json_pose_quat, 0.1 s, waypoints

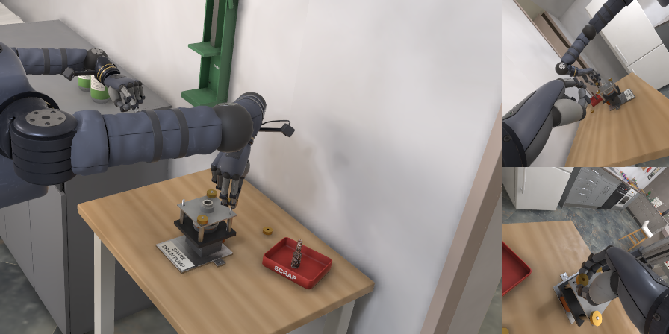R 537 -178 156, -2 -3 -100, -87 -50 3, 17, tips 15 31 124, 23 64 125, 5 62 125, -10 43 56, -22 41 51. L 502 223 200, 3 -64 -77, -3 77 -64, 0, tips 32 -78 95, 29 -109 121, 6 -40 64, -10 -38 59, -22 -37 55. Camera -302 -1082 958, 61 62 -50, 76 -64 12
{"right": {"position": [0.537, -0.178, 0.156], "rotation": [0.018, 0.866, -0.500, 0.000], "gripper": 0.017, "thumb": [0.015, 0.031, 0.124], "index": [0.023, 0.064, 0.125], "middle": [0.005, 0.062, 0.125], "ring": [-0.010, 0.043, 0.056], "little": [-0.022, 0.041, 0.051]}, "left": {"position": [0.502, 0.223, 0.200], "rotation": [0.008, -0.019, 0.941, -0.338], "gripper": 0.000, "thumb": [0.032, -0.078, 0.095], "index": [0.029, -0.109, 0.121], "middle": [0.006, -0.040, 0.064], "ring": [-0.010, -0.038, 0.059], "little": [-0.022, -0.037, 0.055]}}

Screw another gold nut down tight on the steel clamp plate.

{"right": {"position": [0.538, -0.178, 0.151], "rotation": [0.017, 0.866, -0.500, 0.003], "gripper": 0.002, "thumb": [0.017, 0.050, 0.117], "index": [0.022, 0.053, 0.122], "middle": [0.005, 0.052, 0.121], "little": [-0.021, 0.040, 0.053]}, "left": {"position": [0.502, 0.222, 0.201], "rotation": [0.008, -0.020, 0.940, -0.341], "thumb": [0.033, -0.079, 0.094], "index": [0.029, -0.110, 0.122], "middle": [0.006, -0.039, 0.064], "little": [-0.021, -0.037, 0.055]}}
